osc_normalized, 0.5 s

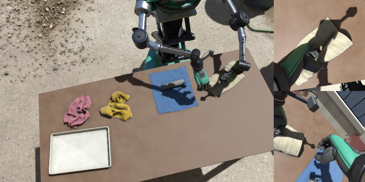R 616 -16 905, 0 0 -100, 97 25 -1, 24, tips 15 27 124, 21 66 125, 4 66 125, -13 67 122, -27 69 109. L 544 155 827, -72 -26 -64, -62 -18 77, 18, tips 17 -28 125, 21 -61 126, 4 -59 125, -13 -59 122, -28 -57 110. Base. Camera 1146 -445 2154, -42 3 -91, 21 97 -7

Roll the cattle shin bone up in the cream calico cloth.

[0.000, 0.000, 0.000, 0.000, 0.000, 0.000, 0.50, 0.000, 0.000, 0.000, 0.000, 0.000, 0.000, 0.000, 0.000, 0.000, 0.000, 0.000, 0.000, 0.000, 0.000, 0.000, 0.003, 0.004, 0.023, 0.000, 0.000, 0.000, -0.11, -0.003, 0.183, 0.022, 0.002, -0.175, 0.017, -0.002, -0.152, 0.010, 0.003, -0.137, 0.003, 0.000, -0.170, -0.002, 0.000, 0.000, 0.000]
